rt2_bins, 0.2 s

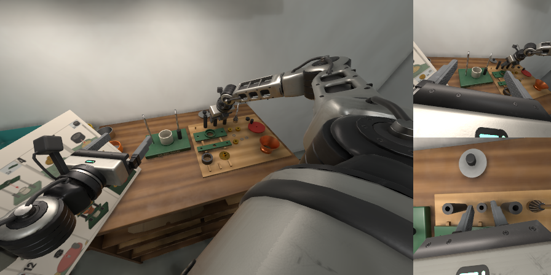R 499 -510 52, 45 -14 -88, -30 -95 0, 38. L 431 -88 241, 63 -76 -17, -77 -64 0, 106. Base. Head -44 44. Camera 99 -57 501, 52 -50 -69, -70 -72 0

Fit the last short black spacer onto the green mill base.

0 130 127 124 128 128 128 166 128 128 128 128 128 128 10 128 128 128 128 128
